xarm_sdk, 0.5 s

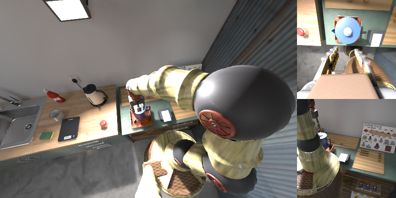R 353 225 1213, -1 0 -100, 19 -98 0, 60. Base. Camera 40 187 1899, 50 -6 -86, -11 -99 0
arm.set_servo_cartesian([353.3, 225.2, 1212.9, -179.9, 0.5, 10.9])
arm.set_gripper_position(388)
base.move(0.0, 0.0, 0.0)

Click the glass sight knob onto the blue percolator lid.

arm.set_servo_cartesian([417.3, 230.1, 1176.1, -180.0, -0.1, 11.0])
arm.set_gripper_position(295)
